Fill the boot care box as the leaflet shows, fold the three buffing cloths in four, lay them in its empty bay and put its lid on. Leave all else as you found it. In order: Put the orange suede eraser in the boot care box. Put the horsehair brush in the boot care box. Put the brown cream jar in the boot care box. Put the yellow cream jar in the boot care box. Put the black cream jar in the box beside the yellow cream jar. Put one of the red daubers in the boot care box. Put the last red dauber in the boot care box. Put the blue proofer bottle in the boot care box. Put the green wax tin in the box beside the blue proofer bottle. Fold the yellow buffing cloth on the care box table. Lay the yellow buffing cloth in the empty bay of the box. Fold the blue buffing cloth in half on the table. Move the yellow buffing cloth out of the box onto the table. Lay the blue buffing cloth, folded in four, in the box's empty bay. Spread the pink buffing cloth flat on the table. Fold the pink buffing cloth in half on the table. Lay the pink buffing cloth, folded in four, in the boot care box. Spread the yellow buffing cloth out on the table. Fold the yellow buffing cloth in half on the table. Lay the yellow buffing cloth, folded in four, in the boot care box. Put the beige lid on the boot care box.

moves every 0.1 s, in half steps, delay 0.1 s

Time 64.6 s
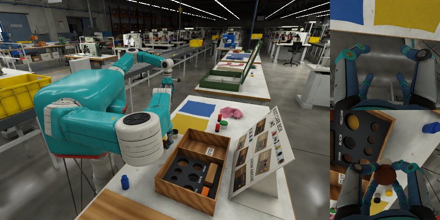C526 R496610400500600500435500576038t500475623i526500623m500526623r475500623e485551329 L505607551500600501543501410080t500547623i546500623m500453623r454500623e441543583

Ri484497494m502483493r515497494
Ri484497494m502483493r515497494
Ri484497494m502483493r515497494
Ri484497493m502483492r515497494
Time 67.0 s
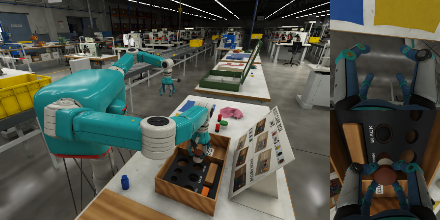C526 R537627404500600500469500595038t500475623i526500623m500526622r474500623e493562347 L505607551500600501543501410080t500547623i546500623m500453623r454500623e441543583

R498532500i484497494m502484494r515497494
R498522502i484497494m502484494r515497494
R498514502i484497494m502484494r515497494
Ri484497494m502484494r515497494
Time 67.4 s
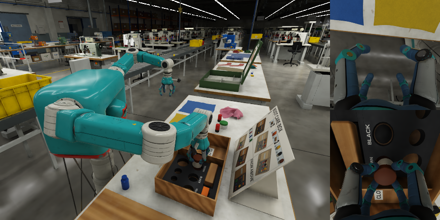C526 R537634404500600500469500595038t500475623i526500623m500526623r474500623e493567348 L505607551500600501543501410080t500547623i546500623m500453623r454500623e441543583

Ri484497494m502484494r515497494
Ri484497494m502484494r515497494
Ri484497494m502484494r515497494
R498496498i484497494m502484494r515497494
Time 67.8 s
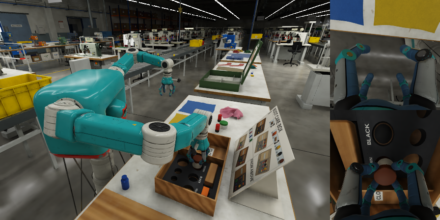C526 R537635404500600500469500595038t500475623i526500623m500526623r474500623e493567348 L505607551500600501543501410080t500547623i546500623m500453623r454500623e441543583

R500500498i484497494m502484494r515497494
R503502496i484497494m502484494r515497494
R503502496i484497494m502484494r515497494
R502502498i484497494m502484494r515497494
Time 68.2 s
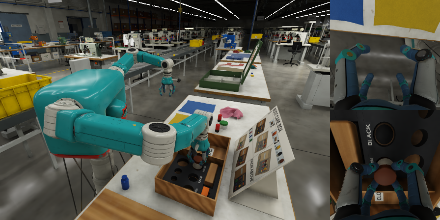C526 R537635403500600500469500595038t500475623i526500623m500526623r474500623e493568347 L505607551500600501543501410080t500547623i546500623m500453623r454500623e441543583

Ri484497494m502484494r515497494
Ri484497494m502484494r515497494
R498496500i484497494m502484494r515497494
Ri484497494m502484494r515497494
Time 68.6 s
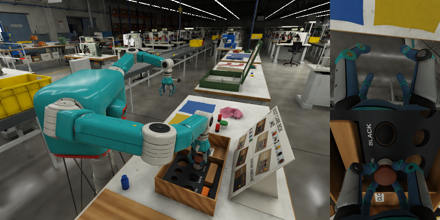C526 R537636403500600500469500595038t500475623i526500623m500526623r474500623e493568348 L505607551500600501543501410080t500547623i546500623m500453623r454500623e441543583

R498498500i484497494m502484494r515497494
R498502500i484497494m502484494r515497494
R498504500i484497494m502484494r515497494
R498506500i484497494m502484494r515497494
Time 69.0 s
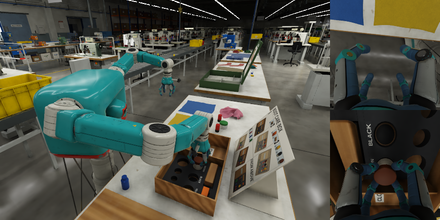C526 R537637403500600500469500595038t500475623i526500623m500526623r474500623e493568348 L505607551500600501543501410080t500547623i546500623m500453623r454500623e441543583

R498506500i484497494m502484494r515497494
R498506500i484497494m502484494r515497494
R500506500i484497494m502484494r515497494
R500506500i484497494m502484494r515497494
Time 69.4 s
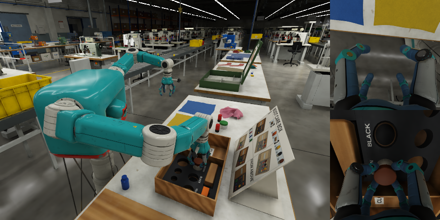C526 R537639403500600500469500595038t500475623i526500623m500526623r474500623e493570348 L505607551500600501543501410080t500547623i546500623m500453623r454500623e441543583

R498506500i484497494m502484494r515497494
R498506500i484497494m502484494r515497494
R498504500i484497494m502484494r515497494
Ri484497494m502484494r515497494
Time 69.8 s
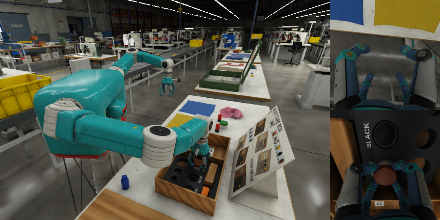C526 R537640403500600500469500595038t500475623i526500623m500526623r474500623e493571348 L505607551500600501543501410080t500547623i546500623m500453623r454500623e441543583

Ri484497494m502484494r515497494
Ri484497494m502484494r515497494
Ri484497494m502484494r515497494
Rt500507498i491498497m501491497r509498497
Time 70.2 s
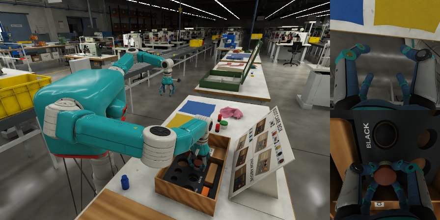C526 R537641403500600500469500595038t500475623i526500623m500526623r474500623e493571348 L505607551500600501543501410080t500547623i546500623m500453623r454500623e441543583

R498498502t500501500i499500500m500499500r501500500
Rt500499500i501500500m500501500r499500500
Rt500498500i502500500m500502500r497500500
Rt500496500i503500500m500503500r497500500
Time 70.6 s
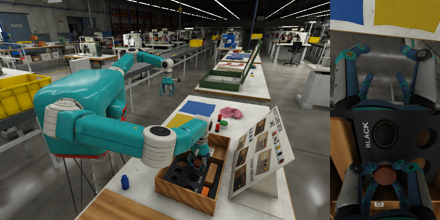C526 R537641403500600500469500595042t500473623i528500623m500528623r472500623e493571348 L505607551500600501543501410080t500547623i546500623m500453623r454500623e441543583

Ri503500500m500503500r497500500
Rr497500500
hold
Rt500499500i501500500m500501500
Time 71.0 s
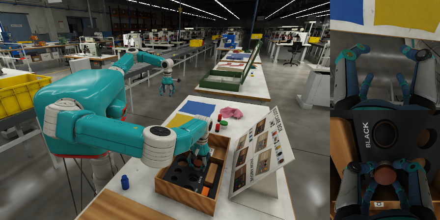C526 R537641403500600500469500595048t500470623i531500623m500531623r470500623e493571348 L505607551500600501543501410080t500547623i546500623m500453623r454500623e441543583

hold
hold
hold
hold
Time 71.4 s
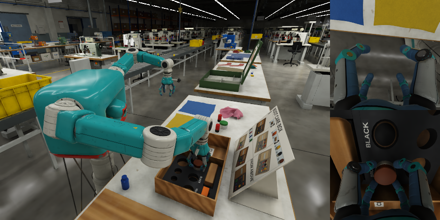C526 R537641403500600500469500595049t500469623i531500623m500531623r469500623e493571348 L505607551500600501543501410080t500547623i546500623m500453623r454500623e441543583

hold
R500488500
R500480500
R498474500
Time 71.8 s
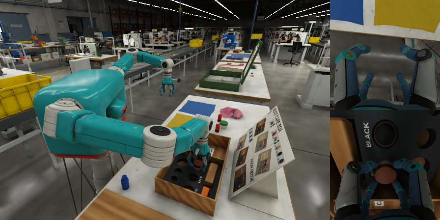C526 R538639403500600500469500595049t500469623i531500623m500531623r469500623e493570348 L505607551500600501543501410080t500547623i546500623m500453623r454500623e441543583

R498470500t500496500i504500500m500504500r496500500e501480496
R498466498t500495500i505500500m500505500r495500500e502476498
R498464500t500495500i505500500m500505500r495500500
R498452500
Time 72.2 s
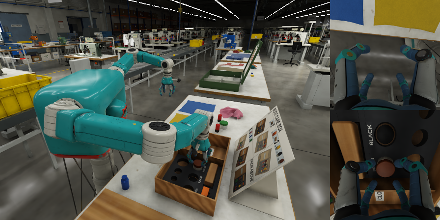C526 R537632403500600500469500595058t500464623i535500623m500535623r465500623e493565347 L505607551500600501543501410080t500547623i546500623m500453623r454500623e441543583

R495442503
R485434518500498500500
R468438538500494500500
R454458556500492500500
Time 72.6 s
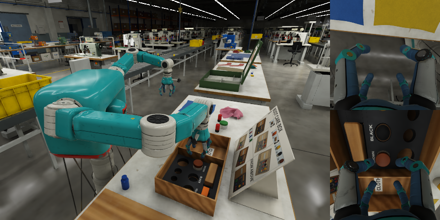C526 R534620407500600500467500594060t500463623i537500623m500537623r463500623e494559348 L505607551500600501543501410080t500547623i546500623m500453623r454500623e441543583

R444482569500490500500
R441494575500490500500e510496542
R441496577500490500500e510496546
R441496577500490500500e508496547
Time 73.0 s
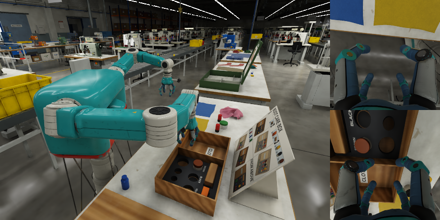C526 R522618423500600500460500592060t500463623i537500623m500537623r463500623e496558356 L505607551500600501543501410080t500547623i546500623m500453623r454500623e441544583

R439498574500490500500e507500551
R441494575502490500500e506494559
R439498574500488502500e504502561
R441496575500490500500e501502565
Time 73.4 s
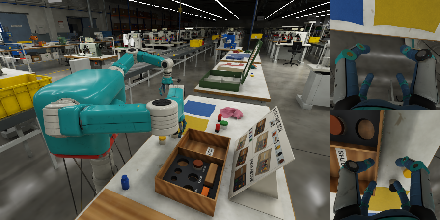C526 R510618439500600500453500588060t500463623i537500623m500537623r463500623e497557369 L505607551500600501543501410080t500547623i546500623m500453623r454500623e441543583

R441498575500490500500e499498568
R446498569502490500500e495500564 Le500498500
R454504558500492500500
R466512544500494500500
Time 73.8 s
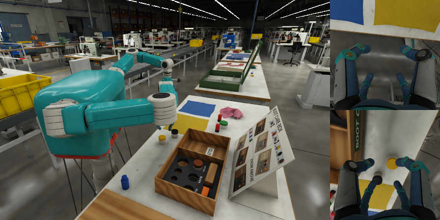C526 R499618454500600500447500585060t500463623i537500623m500537623r463500623e496557382 L505607551500600501543501410080t500547623i546500623m500453623r454500623e441543583

R476528529500496500500
R486536516
R493540507
R498542502
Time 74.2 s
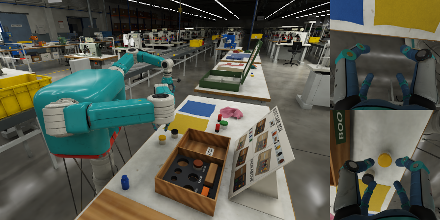C526 R495624458500600500446500584060t500463623i537500623m500537623r463500623e495560387 L505607551500600501543501410080t500547623i546500623m500453623r454500623e441543583

R498540500
R500530500
R500520500
R498510500
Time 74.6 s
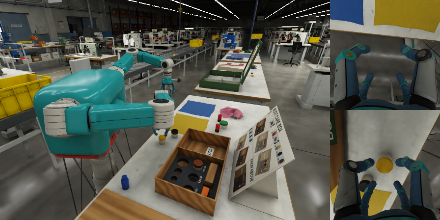C526 R495633458500600500446500584060t500463623i537500623m500537623r463500623e495566388 L505607551500600501543501410080t500547623i546500623m500453623r454500623e441543583

hold
hold
hold
R500502500t500501500i499500500m500499500r501500500
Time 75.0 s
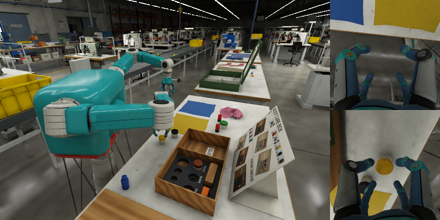C526 R495634458500600500446500584060t500463623i537500623m500537623r463500623e495567388 L505607551500600501543501410080t500547623i546500623m500453623r454500623e441543583

R500510500t500503500i497500500m500497500r503500500
R500518498t500504499i494500499m500494499r506500499
R500522498502498500500t500502500i498500500m500498500r502500500
R498522500
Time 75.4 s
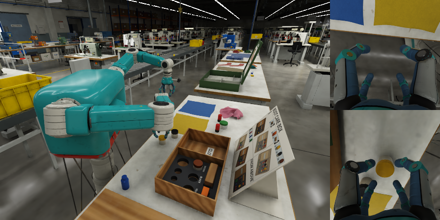C526 R496637458500600500445500584053t500466623i533500623m500533623r467500623e495569387 L505607551500600501543501410080t500547623i546500623m500453623r454500623e441543583

R498518500500500500500
R500514500
R500510500
R498506500
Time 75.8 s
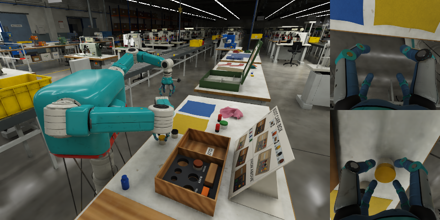C526 R496641458500600500445500584054t500466623i534500623m500534623r466500623e494571388 L505607551500600501543501410080t500547623i546500623m500453623r454500623e441543583

hold
hold
Rt500505500i495500500m500496500r504500500
Rm500495500r505500500
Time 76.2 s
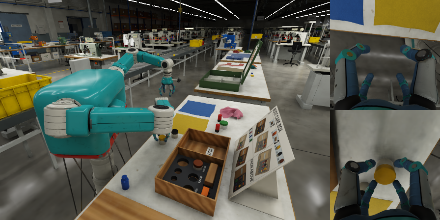C526 R496642458500600500445500583053t500467623i533500623m500533623r467500623e494572388 L505607551500600501543501410080t500547623i546500623m500453623r454500623e441543583

Rt500506500i495500500m500495500r505500500
Rt500506500i495500500m500495500r505500500
Rt500505500i495500500m500495500r505500500
Rt500506500i495500500m500495500r505500500
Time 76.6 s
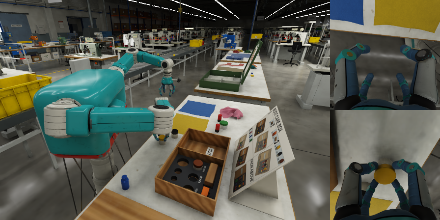C526 R496642458500600500445500583042t500474624i527500623m500528623r472500623e494572388 L505607551500600501543501410080t500547623i546500623m500453623r454500623e441543583

Rt500502499i498500499m500498499r502500499
Rt500506497i492500497m500492497r508500497
Rt500510495i486500494m500485494r514500494
Rt500513495i483500493m500481493r518500493
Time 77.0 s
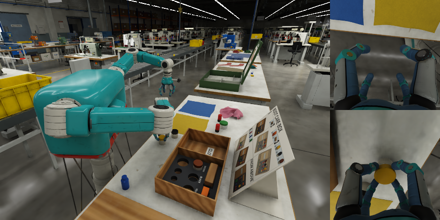C526 R496642458500600500445500584039t500475623i526500623m500528623r473500623e494572388 L505607551500600501543501410080t500547623i546500623m500453623r454500623e441543583

Rm500482493
hold
hold
hold
